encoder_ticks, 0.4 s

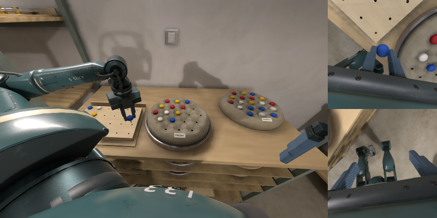R joints 118 44 -87 122 -61 98 -99, 323 -141 272, 0 0 -100, 0 -100 0, 110. L joints 78 96 -69 133 -83 97 -75, 283 372 150, -1 1 -100, 92 -39 -1, 26. Torso joints 361. Base. Head 36 40. Camera 98 51 479, 62 45 -64, 59 -80 0
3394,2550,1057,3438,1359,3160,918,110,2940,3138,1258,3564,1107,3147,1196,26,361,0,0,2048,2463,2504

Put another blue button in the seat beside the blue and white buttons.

3398,2549,1060,3434,1365,3164,916,110,2983,2864,1234,3501,1084,3192,1402,0,357,0,0,2048,2463,2504
